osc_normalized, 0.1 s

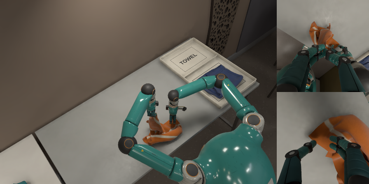R 497 -22 845, -3 3 -100, -75 66 5, 34, tips 0 -26 146, 12 25 147, -12 25 147. L 490 138 1058, 0 -10 -99, 64 -76 8, 0, tips 0 4 144, 12 -2 147, -12 -1 146. Base. Camera -257 657 2367, 55 -32 -77, -57 -82 -7

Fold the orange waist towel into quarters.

[0.000, -0.016, -0.025, 0.001, 0.001, -0.019, 0.47, 0.000, 0.000, 0.000, 0.000, 0.000, 0.000, 0.000, 0.000, 0.000, 0.000, 0.000, 0.000, 0.000, 0.000, 0.000, 1.00, 0.000, 0.000, 0.000, 0.000, 0.000, 0.000, 0.000, 0.000, 0.000, 0.000, 0.000, 0.000]
